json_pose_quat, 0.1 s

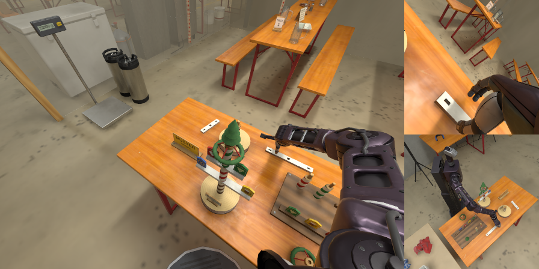R 499 -482 52, -11 -7 -99, 70 -71 -3, 44, tips 13 11 104, 20 69 105, 5 68 105, -8 34 55, -18 33 50. Base. Head -13 50. Camera 127 -20 703, 63 -15 -76, -23 -97 0
{"arm": {"position": [0.499, -0.482, 0.052], "rotation": [0.009, 0.923, 0.379, -0.065], "gripper": 0.044, "thumb": [0.013, 0.011, 0.104], "index": [0.020, 0.069, 0.105], "middle": [0.005, 0.068, 0.105], "ring": [-0.008, 0.034, 0.055], "little": [-0.018, 0.033, 0.050]}, "base": [0.000, 0.000, 0.000], "head": [-0.234, 0.866]}

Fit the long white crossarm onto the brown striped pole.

{"arm": {"position": [0.460, -0.517, 0.069], "rotation": [-0.001, 0.931, 0.364, -0.017], "index": [0.020, 0.068, 0.105], "little": [-0.018, 0.032, 0.050]}}
